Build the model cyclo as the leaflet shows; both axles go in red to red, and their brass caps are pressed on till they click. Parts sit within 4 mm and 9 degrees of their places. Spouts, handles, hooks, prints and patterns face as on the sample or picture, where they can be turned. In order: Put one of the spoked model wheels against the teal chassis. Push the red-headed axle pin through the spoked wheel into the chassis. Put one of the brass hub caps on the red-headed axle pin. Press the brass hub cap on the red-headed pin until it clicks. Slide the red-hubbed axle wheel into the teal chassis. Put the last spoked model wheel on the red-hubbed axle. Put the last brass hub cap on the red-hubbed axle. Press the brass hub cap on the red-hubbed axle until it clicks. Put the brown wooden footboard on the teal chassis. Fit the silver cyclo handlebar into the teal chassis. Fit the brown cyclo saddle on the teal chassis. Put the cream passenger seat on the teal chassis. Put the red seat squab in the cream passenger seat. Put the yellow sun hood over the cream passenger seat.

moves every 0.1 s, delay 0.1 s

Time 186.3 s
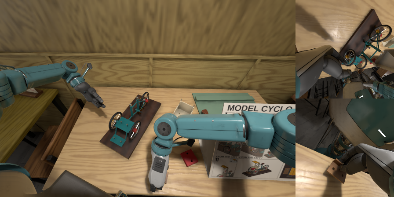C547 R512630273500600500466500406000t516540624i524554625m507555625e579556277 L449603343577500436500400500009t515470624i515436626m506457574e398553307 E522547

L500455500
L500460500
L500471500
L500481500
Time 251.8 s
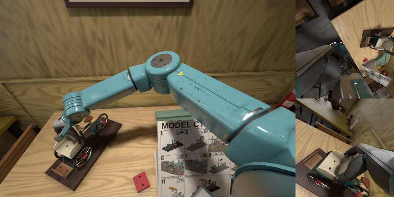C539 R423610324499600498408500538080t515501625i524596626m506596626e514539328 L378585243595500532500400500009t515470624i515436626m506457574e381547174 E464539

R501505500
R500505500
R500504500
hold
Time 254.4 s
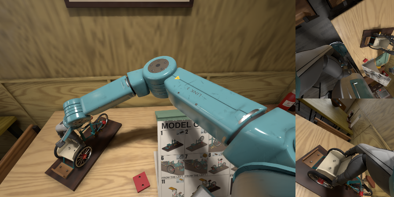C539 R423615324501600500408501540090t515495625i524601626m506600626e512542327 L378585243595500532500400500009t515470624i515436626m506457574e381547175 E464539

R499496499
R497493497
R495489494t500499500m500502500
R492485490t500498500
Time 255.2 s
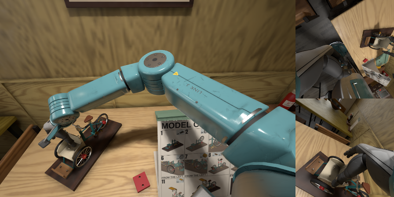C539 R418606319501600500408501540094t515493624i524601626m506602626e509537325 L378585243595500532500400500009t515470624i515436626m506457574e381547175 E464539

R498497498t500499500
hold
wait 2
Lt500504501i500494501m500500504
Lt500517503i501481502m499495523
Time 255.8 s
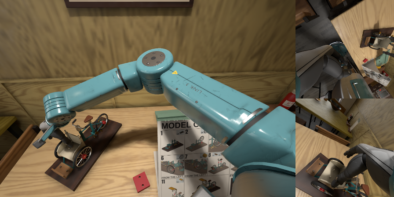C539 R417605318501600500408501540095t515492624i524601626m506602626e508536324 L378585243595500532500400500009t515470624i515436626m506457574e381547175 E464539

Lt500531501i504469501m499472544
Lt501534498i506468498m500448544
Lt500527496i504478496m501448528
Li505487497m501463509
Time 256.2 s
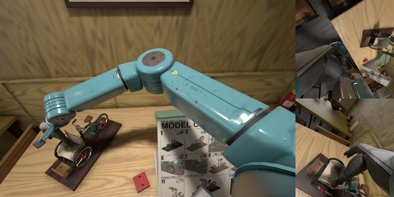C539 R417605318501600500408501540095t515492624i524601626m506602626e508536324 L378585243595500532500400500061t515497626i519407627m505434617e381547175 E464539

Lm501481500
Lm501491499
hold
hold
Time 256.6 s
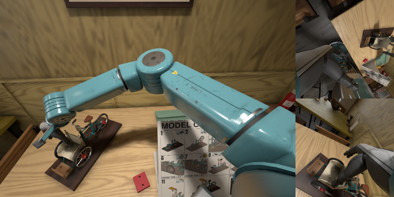C539 R417605318501600500408501540095t515492624i524601626m506602626e508536324 L378585243595500532500400500096t515512623i524394624m506395625e381547175 E464539

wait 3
E500501
E511509
E529524
E543534
E539531
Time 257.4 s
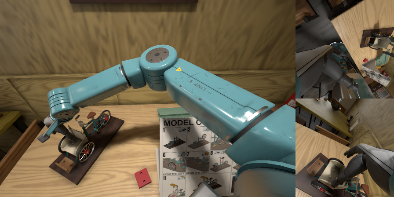C541 R421604322501600500410501544095t515492624i524601626m506602626e512535324 L379584249596500527500400500096t515512623i524394624m507394625e379546180 E467541

hold
hold
hold
hold
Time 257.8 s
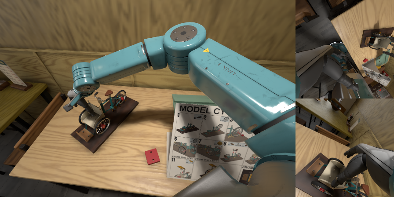C547 R435602333501600500417501555095t515492624i524601626m506602626e525533323 L383582266599500514500400500096t515512623i524394624m507394625e373544198 E474547

hold
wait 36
R500494500
R500486500
R500478500
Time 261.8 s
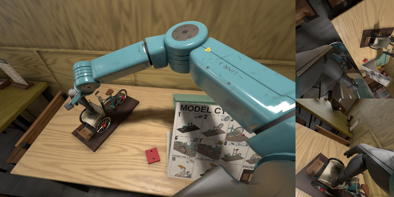C547 R435601334501600500417501555095t515492624i524601626m506602626e525532323 L383582267599500514500400500096t515512623i524394624m507394625e373544199 E474547

R500474500
R500477500
R500484500
R500492500
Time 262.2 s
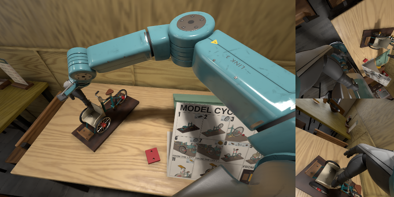C547 R435591334501600500417501556095t515492624i524601626m506602626e527528323 L383582267599500514500400500096t515512623i524394624m507394625e373544199 E474547

hold
hold
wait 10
L507503502502502501500t500493501i500505501m500503500
L514506505505505501500t500488501i500511501m500509500
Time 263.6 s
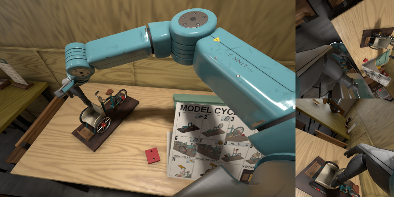C547 R435589334501600500417501555095t515492624i524601626m506602626e527527323 L383582267599500514500400500096t515512623i524394624m507394625e373544199 E474547

L523509507508509502500t500484501i500515501m500513500
L531513510510512502500i500512500m500513500
L535514511511513503500t500495500i500505500m500506500
L535514510512514503500t500498500i500503500m500505500
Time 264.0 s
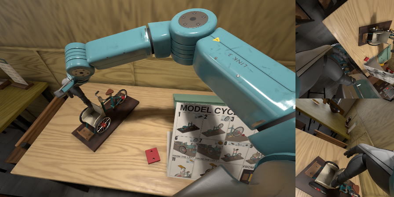C547 R435589334501600500417501555095t515492624i524601626m506602626e527527323 L392586269600501502501401489074t515497624i524409625m507406625e373546200 E474547

L535514510513514503500
L534514510512514503500
L533513509512514503500
L532513509512514502500
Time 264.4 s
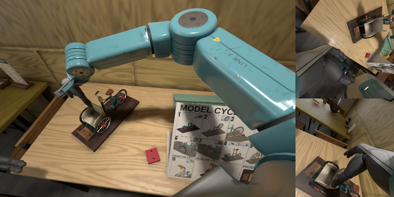C547 R435589334501600500417501555095t515492624i524601626m506602626e527527323 L407592273598507482502404471069t515495624i524412625m507411625e374549204 E474547

L532512508513514502500e502506515
L532512508513514503500e502504515
L531511508512513503500e502504515
Re500496499 L530511507512513502500
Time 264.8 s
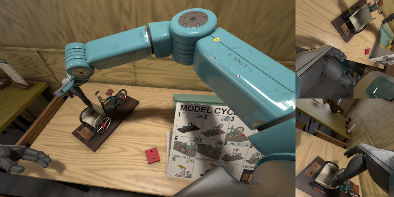C547 R435589334501600500417501555095t515492624i524601626m506602626e527527323 L421598276592516464497411454068t515495624i524412625m507411625e375551211 E474547

L529511507513514502500
L529510507513514503500
L529510507513513503500
L529510507512514502500
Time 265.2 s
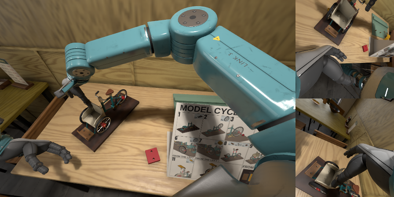C547 R435590334501600500417501555095t515492624i524601626m506602626e527526323 L433603279582527450489421440068t515495624i524412625m507411625e376554218 E474547

L528510506512514502500
L528509506513514503500
L527509505513513503500
L527509505513513502500
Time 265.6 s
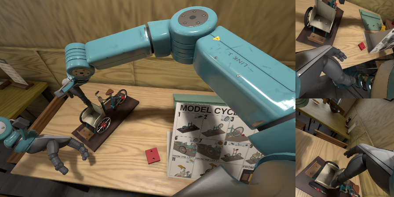C547 R435590334501600500417501555095t515492624i524601626m506602626e527526323 L445608281569540440478433430068t515495624i524412625m507411625e379558226 E474547

L527509505513514502500
L527509506513514502500
L527509506512513502500
L526508505512513503500e510502519
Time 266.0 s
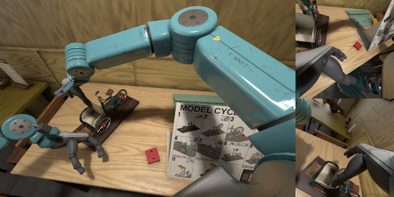C547 R435590334501600500417501555095t515492624i524601626m506602626e527526323 L456612283555554436465446424068t515495624i524412625m507411625e384561234 E474547

L526508505513514503500e511501519
L525508505513514502500e512503518
L525508505513514502500
L525508504513513502500
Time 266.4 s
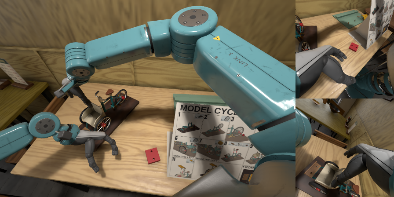C547 R435589334501600500417501555095t515492624i524601626m506602626e527526323 L466616285540567438451458424068t515495624i524412625m507411625e389563242 E474547

L525508505513513502500
L525508504513514502500
L525507505513514503500
L525507505513513503500
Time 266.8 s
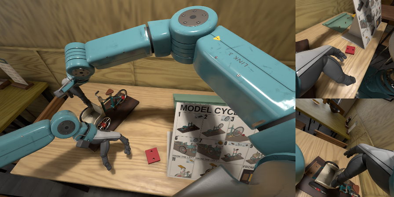C547 R435589334501600500417501555095t515492624i524601626m506602626e527526323 L476620287525580445437471428068t515495624i524412625m507411625e395565249 E474547

L524508505513513502500
L524508504513514502500
L524508505513514502500
L524508505513513502500
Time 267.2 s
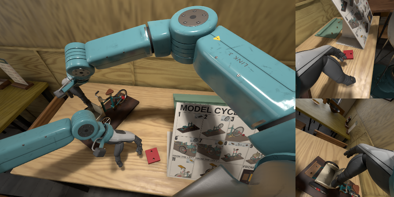C547 R435589334501600500417501555095t515492624i524601626m506602626e527526323 L486624290512590458424481438068t515495624i524412625m507411625e403566256 E474547

L523508505513513502500e518499514
L523507505513514502500
L523507505513514503500
L523508505513513503500
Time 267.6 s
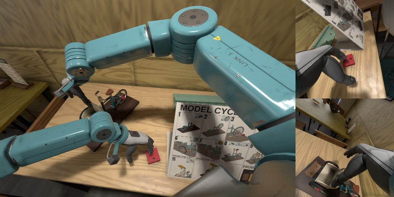C547 R435589334501600500417501555095t515492624i524601626m506602626e527526323 L496627293502597474413489452068t515495624i524412625m507411625e411567261 E474547

L522507505513513502500
L521506505512512501500
L515505504509509501500
L510504502506506501500
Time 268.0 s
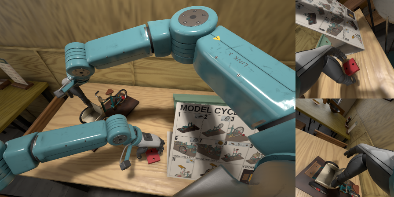C547 R435589334501600500417501555095t515492624i524601626m506602626e527526323 L505630296495600493406493468068t515495624i524412625m507411625e419568265 E474547

L505502501
hold
hold
L499508501
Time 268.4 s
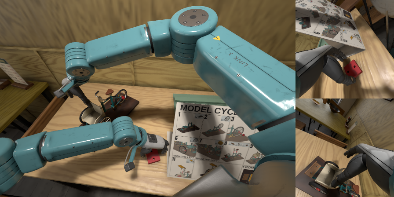C547 R435589334501600500417501555095t515492624i524601626m506602626e527526323 L508631297494600498404494473068t515495624i524412625m507411625e422568266 E474547

L499516501
L499519500
L499517500
L500510500
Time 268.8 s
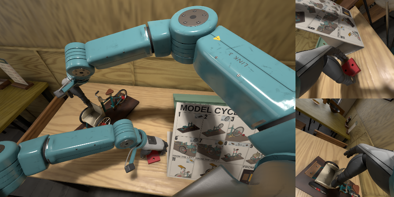C547 R435589334501600500417501555095t515492624i524601626m506602626e527526323 L508637297494600498404494472068t515495624i524412625m507411625e422571265 E474547

hold
hold
Lt500497500i500503500m500503500
Lt500492500i500508500m500509500
Lt500488500i500512500m500512500
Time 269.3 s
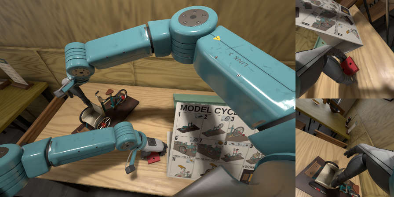C547 R435589334501600500417501555095t515492624i524601626m506602626e527526323 L508639297494600498404494472067t515495624i524412625m507412625e423572265 E474547

Lt500489500i500511500m500511500
Lt500497500i500501500m500501500
Lt501491499i500502499m500502499
Lt501484498i499505499m500504499
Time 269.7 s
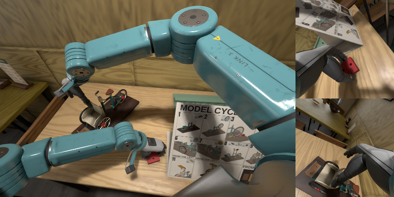C547 R435589334501600500417501555095t515492624i524601626m506602626e527526323 L508639297494600498404494472051t515488625i524421626m507421625e423572265 E474547

Lt501484498i499507499m499506499
L500499500t501483497i499510499m499510498
L500492500
L500484500m500510498
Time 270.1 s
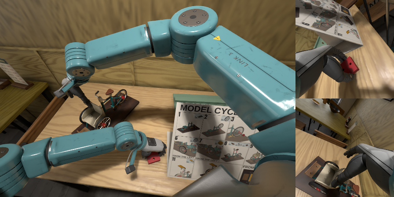C547 R435589334501600500417501555095t515492624i524601626m506602626e527526323 L508639297494600498404494472049t515485624i523420625m506420625e423572265 E474547

L500481500
L500483500
L499490500
hold
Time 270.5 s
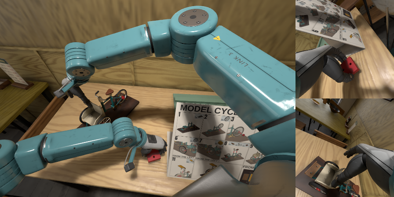C547 R435589334501600500417501555095t515492624i524601626m506602626e527526323 L508632297494600498404494472049t515485624i523421625m506421625e422569266 E474547

hold
hold
R506500503 L498499497501503501500
R514500507 L495497494501507501500
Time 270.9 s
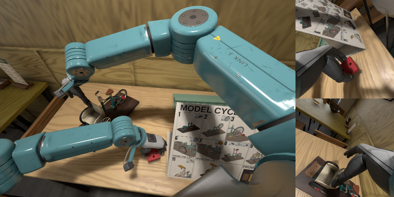C547 R435589334501600500417501555095t515492624i524601626m506602626e527526323 L507631297494600498404494473049t515485624i523421625m506421625e421569266 E474547

R524500511 L491496489502511502500e492489501
R531500515 L489495485502515503500
R533500516 L487494483503517504500
R532500515 L486494482503518504500
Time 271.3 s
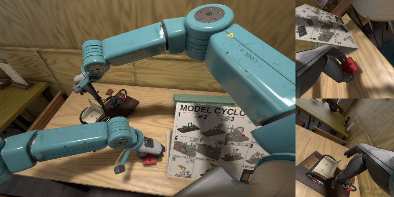C547 R446589339501600500417501555095t515492624i524601626m506602626e536525326 L503629292491600503401491490049t515485624i524421625m506421625e418565266 E474547

R524500512 L485494482503518503500
R516500508e515497502 L485494482503518503500
R508500503 L485494482503518504500
L485494482503518504500
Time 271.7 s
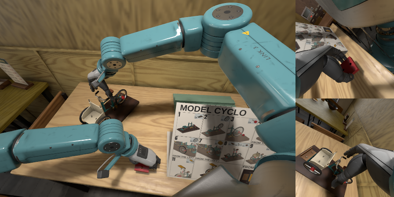C547 R455589343501600500417501555095t515492624i524601626m506602626e546525328 L497627284488599511402486516049t515485624i524421625m506421625e413561265 E474547

L486494482503519504500
L485494482503518504500
L485494482503518504500
L485494482502518504500t500483497
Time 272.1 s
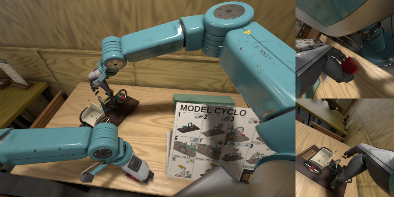C547 R455589343501600500417501555095t515492624i524601626m506602626e547525328 L490624277486597520411479541049t515485624i524421625m506421625e410556265 E474547

L486494483502517503500
L487495484502516503500
L490496488502512503500
L494498493502508502500e498492501
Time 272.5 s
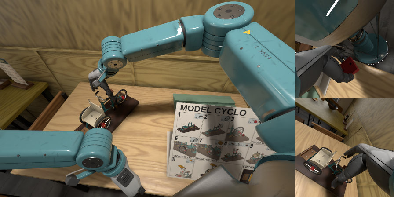C547 R455589343501600500417501555095t515492624i524601626m506602626e547525329 L485622270488596527425474560049t515485624i524421625m506421625e406553264 E474547

L497499497
hold
hold
hold
B501503496
